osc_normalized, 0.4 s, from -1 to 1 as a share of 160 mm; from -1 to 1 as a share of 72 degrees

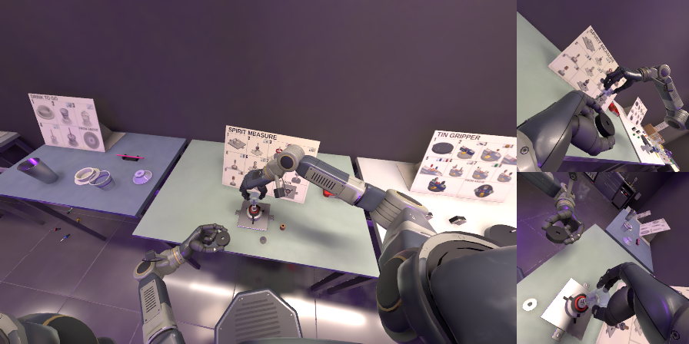R 464 -49 161, 0 0 -100, 26 97 0, 31, tips 15 21 124, 24 67 126, 6 68 125, -10 42 56, -22 42 51. L 331 80 135, -21 -98 0, -98 21 0, 28, tips 15 -17 124, 15 -74 125, 7 -45 62, -10 -43 56, -22 -42 50. Base. Head -9 50. Camera 109 -12 730, 64 -10 -76, -15 -99 0

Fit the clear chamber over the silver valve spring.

[0.004, 0.009, -0.303, 0.000, 0.000, 0.000, 0.65, 0.007, 0.006, 0.000, 0.000, 0.000, 0.000, 0.001, -0.006, -0.007, 0.001, 0.007, -0.004, 0.000, 0.000, 0.000, 0.000, 0.000, 0.000, 0.000, 0.000, 0.000, 0.73, 0.000, 0.000, 0.000, 0.000, 0.000, 0.000, 0.000, 0.000, 0.000, 0.000, 0.000, 0.000, 0.000, 0.000, 0.000, 0.000, 0.000, 0.000, 0.000, 0.000]
